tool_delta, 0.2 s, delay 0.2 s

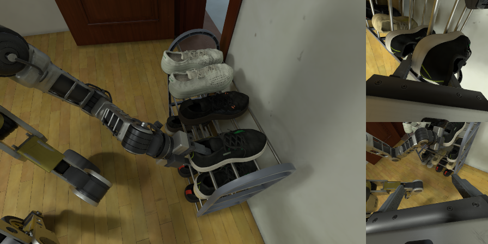R -224 326 -58, 31 63 71, 89 8 -46, 110. L 69 546 216, 77 63 4, 62 -77 18, 62. Camera 1108, 3 85 53, 100 -4 0

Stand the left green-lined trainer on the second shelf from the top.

R500500500 L498518487483500503489
